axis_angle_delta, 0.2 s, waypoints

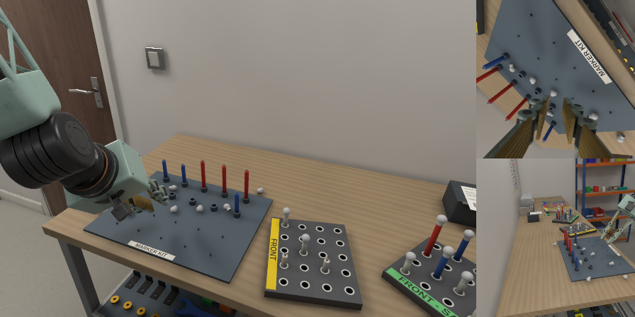R 644 -87 105, 37 55 -75, -92 10 -38, 28. Base. Camera 639 -702 547, 30 82 -48, 94 -33 1

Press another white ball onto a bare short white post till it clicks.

position: -3.0 2.3 -0.5; rotation: 0.16 0.65 -0.74 14.2
base: 0.0 0.0 0.0
